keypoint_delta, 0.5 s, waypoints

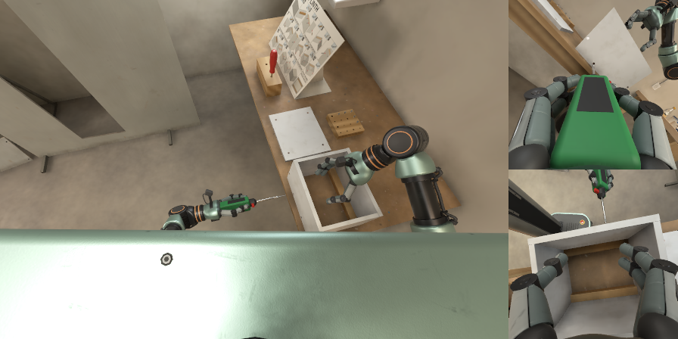R 215 593 225, -48 87 -11, -12 6 99, 76, tips 0 -47 145, 12 46 146, -12 46 147. L -37 758 217, 97 0 23, 16 -71 -69, 35, tips 0 27 145, 12 -25 146, -12 -25 146. Base. Camera 774, 0 91 42, 100 0 0

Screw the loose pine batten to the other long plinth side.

R500500500501500496499500505t500500500i500501500m500500500 L499501501498510510503490490t500458477i500536483m500535483 B500500500
